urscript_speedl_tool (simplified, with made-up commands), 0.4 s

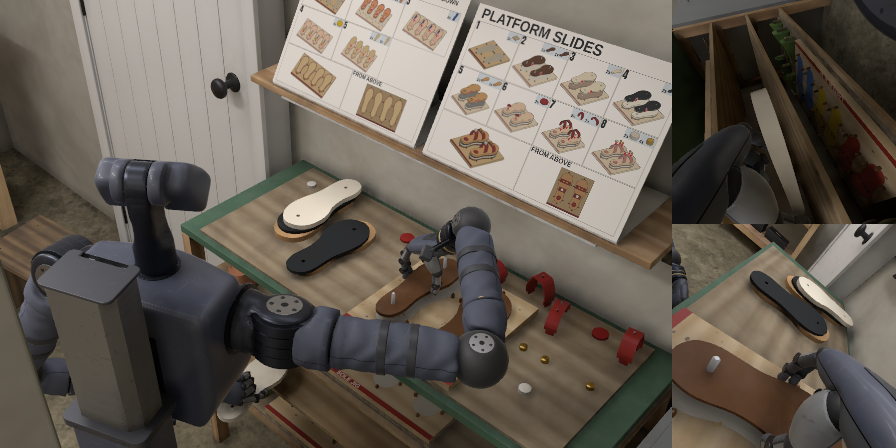R 165 1132 1337, 0 100 0, -66 0 75, 63, tips 15 9 124, 24 85 126, 6 89 125, -10 43 56, -22 41 51. L -224 1489 1374, 51 46 73, -82 0 57, 47, tips 15 -4 125, 16 -86 126, 7 -45 62, -10 -43 56, -22 -42 51. Base. Camera 1991, -1 59 81, 100 1 0

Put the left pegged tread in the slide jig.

right: speedl(in_tool([-0.001, -0.006, 0.011, -0.02, -0.01, -0.02]), a=5)
right: rq_move(127)
right: set_thumb([0.002, 0.001, -0.001])
right: set_index([0.000, 0.000, 0.000])
right: set_middle([0.000, 0.000, 0.000])
right: set_ring([0.000, 0.000, 0.000])
right: set_little([0.000, 0.000, 0.000])
left: speedl(in_tool([0.000, 0.000, 0.000, 0.00, 0.00, 0.00]), a=5)
left: rq_move(169)
left: set_thumb([0.000, 0.000, 0.000])
left: set_index([0.000, 0.000, 0.000])
left: set_middle([0.000, 0.000, 0.000])
left: set_ring([0.000, 0.000, 0.000])
left: set_little([0.000, 0.000, 0.000])
set_base([0.000, 0.000, 0.000])
